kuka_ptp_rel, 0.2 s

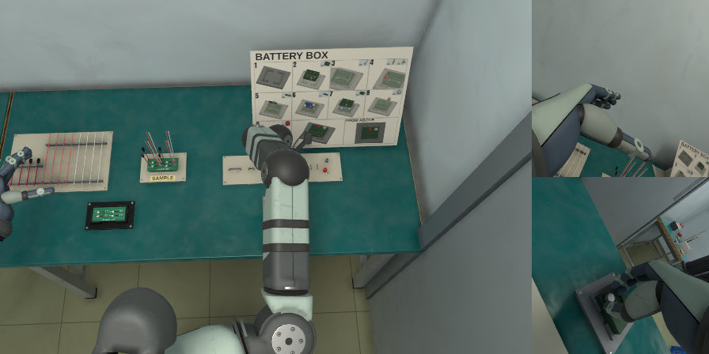R joints 112 21 11 74 63 -62 116, 416 -383 57, 0 0 -100, -100 -5 0, 20, tips 12 23 104, 20 56 105, 5 56 105, -8 34 54. L joints 144 68 31 126 -14 13 1, 526 148 388, 29 -95 -9, -95 -28 -13, 81, tips 13 10 103, 18 -89 104, 3 -89 105, -11 -90 102. Torso joints 698. Base. Camera -4 -146 1279, 38 -14 -92, -33 -94 0

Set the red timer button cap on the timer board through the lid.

R: PTP_REL {A1 2.04, A2 -3.87, A3 -3.91, A4 4.46, A5 -3.63, A6 7.22, A7 -10.30}
R: GRIP(20.2)
L: PTP_REL {A1 -0.02, A2 -0.08, A3 0.03, A4 0.03, A5 0.00, A6 0.08, A7 0.03}
